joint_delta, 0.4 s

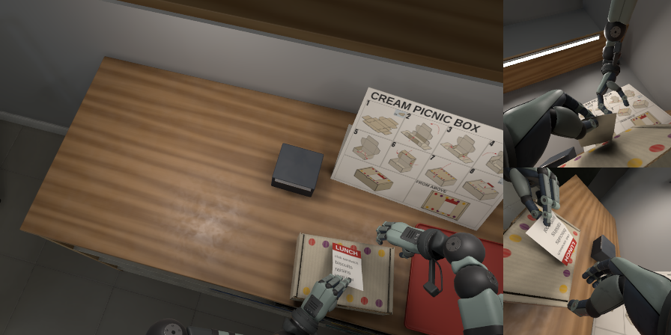R joints 115 14 32 52 9 -52 -75, 650 -132 1003, -4 -8 -100, 41 91 -8, 42, tips 13 12 105, 18 67 106, 4 67 105, -11 68 102. L joints 65 24 68 105 -69 35 -120, 545 -42 997, 71 -57 -41, -53 -5 -85, 0, tips 13 -35 103, 15 -42 105, 5 -38 53, -9 -36 47. Torso joints 736. Base. Camera 395 145 1952, 36 9 -93, 25 -97 0

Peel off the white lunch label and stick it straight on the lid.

R500500500499500500500501t500500500i500500500m500500500r500500500 L467486481481465474482501t503483492i502518491m500501501r500500501 B500500500
